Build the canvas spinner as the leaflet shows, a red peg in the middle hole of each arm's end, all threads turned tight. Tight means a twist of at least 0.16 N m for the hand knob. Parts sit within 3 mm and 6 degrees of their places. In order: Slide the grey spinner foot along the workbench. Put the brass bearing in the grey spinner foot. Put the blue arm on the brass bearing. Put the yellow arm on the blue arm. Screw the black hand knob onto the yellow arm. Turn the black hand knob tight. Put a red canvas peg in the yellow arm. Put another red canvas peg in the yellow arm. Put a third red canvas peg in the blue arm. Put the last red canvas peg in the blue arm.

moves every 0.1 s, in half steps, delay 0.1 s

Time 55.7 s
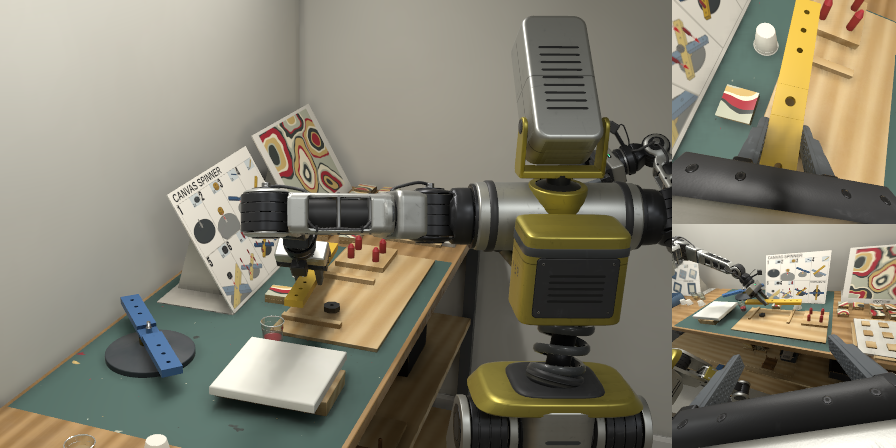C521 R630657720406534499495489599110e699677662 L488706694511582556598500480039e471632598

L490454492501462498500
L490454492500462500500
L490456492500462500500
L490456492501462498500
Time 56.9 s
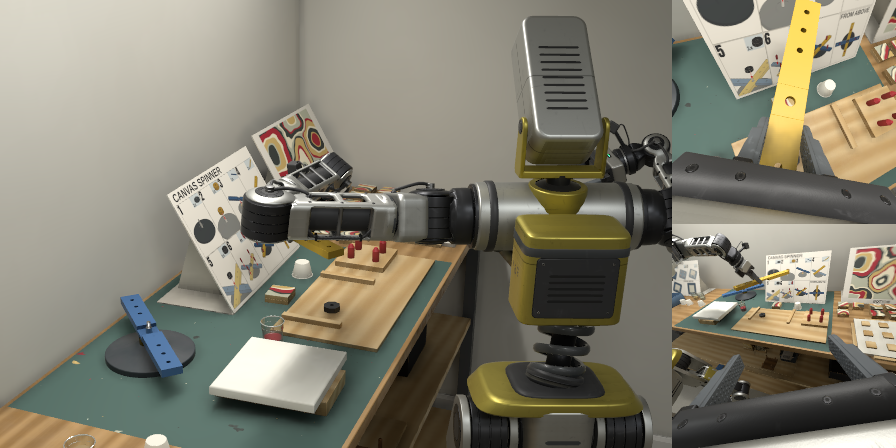C521 R630657720406534499495489599110e699677662 L482678687465582545579500562039e472633596

L487464475500462500500
L484466471502462501500e496510513
L484470467499462502500
L482474458499462502500
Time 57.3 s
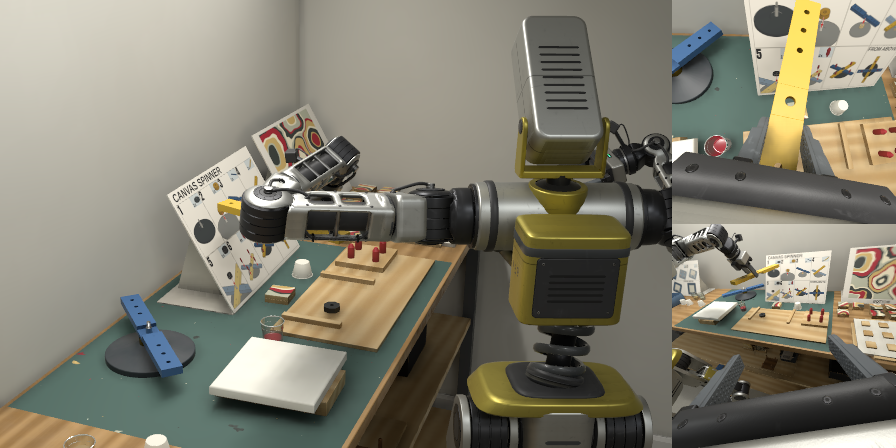C521 R631657720406534499495489599110e699677662 L479670682453582534558499581039e471634600

L479478451500462500500
L470486439500462500500
L462496430500462500500
L446508429500462500500e522478436
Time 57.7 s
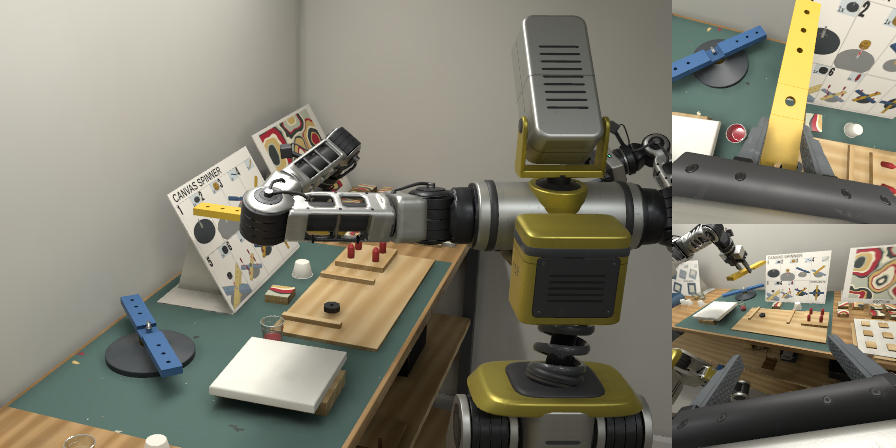C521 R631657720406534499495489599110e699677662 L474666671446582519533500594039e471634598

L428518431500464500500
L412526441499468502500
L403536455499474502500
L402542465500476500500
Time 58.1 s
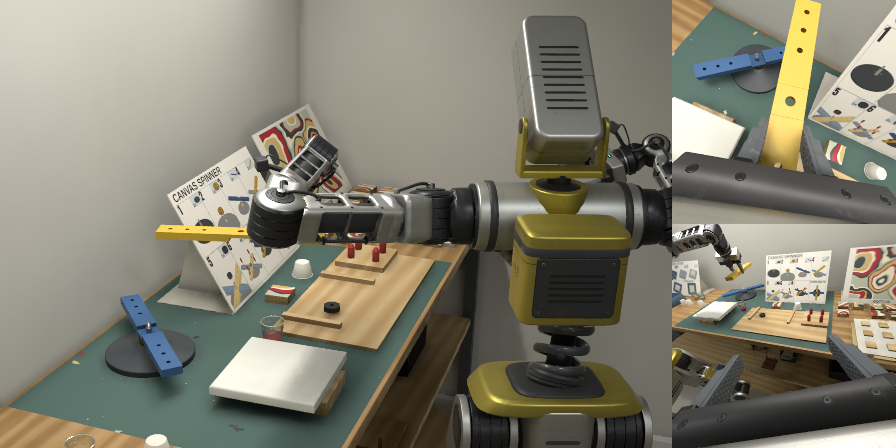C521 R631657720406534499495489599110e699677662 L459669657443582504507500600039e476630584

L401546469500476500500
L403552469499474502500e496504505
L405556470499472502500
L410562474499468502500
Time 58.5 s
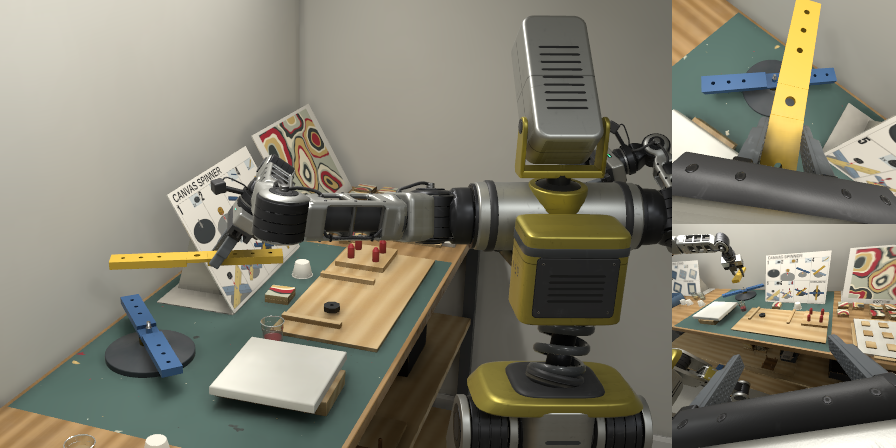C521 R631657720406534499495489599110e699677662 L438679649443582493488500599039e478628582

L413566475500464500500
L427566479499468502500
L444566483499476502500
L467560491501486503500
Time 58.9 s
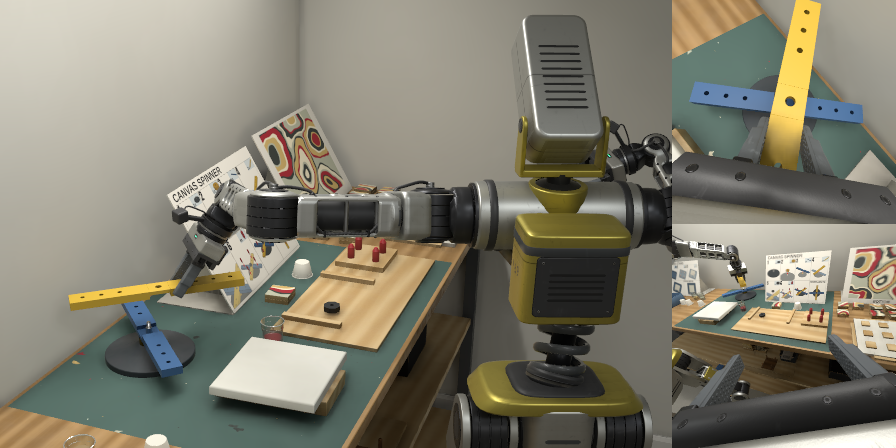C521 R630657720406534499495489599110e699677662 L420693643447582479464500593039e474630589

L488548498502494501500
L499530502
L501512503
hold
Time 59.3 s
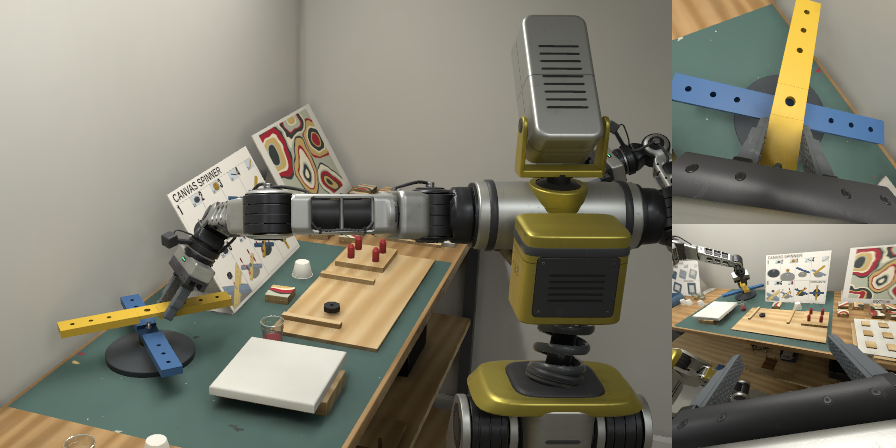C521 R630657720406534499495489599110e699677662 L416703642448582476458500591039e472632594

hold
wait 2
L502502501
L502504501
L499506502
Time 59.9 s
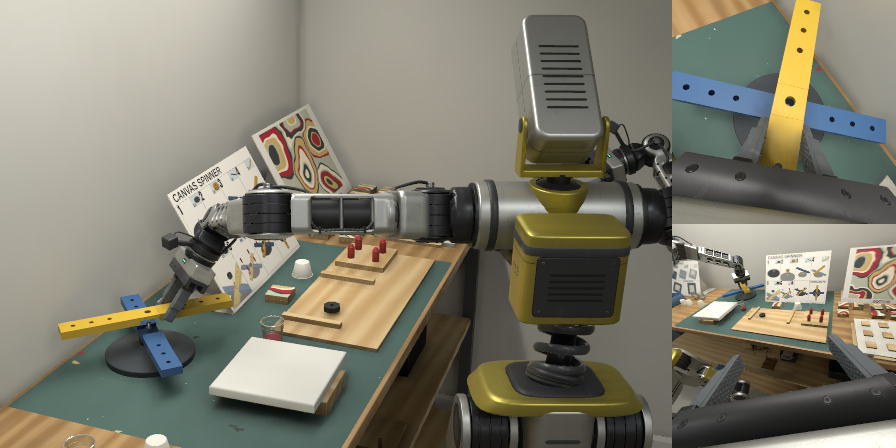C521 R630657720406534499495489599110e699677662 L416704642448582476458500591039e472632594

L500508500
L500510500
L500512500e499506504
L500512500e499508504
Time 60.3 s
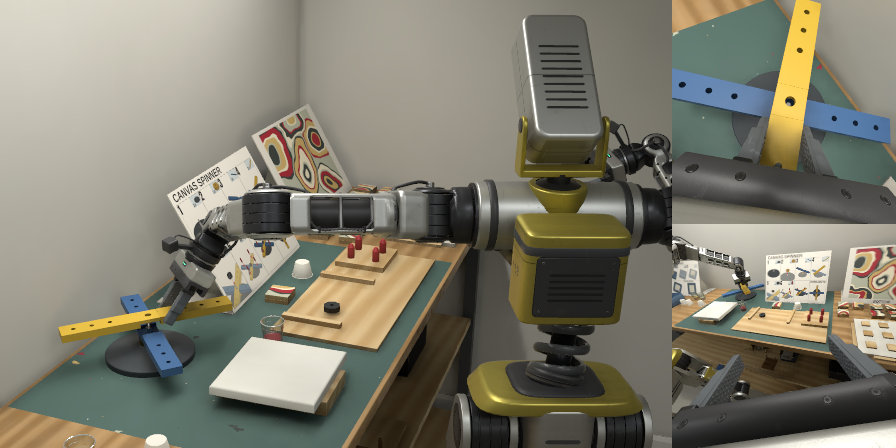C521 R630657720406534499495489599110e699677662 L416706642448582476458500591039e472632595

L500510500e499504504
L502510501e499502504
L500510500e498502506
L500510500e498502506
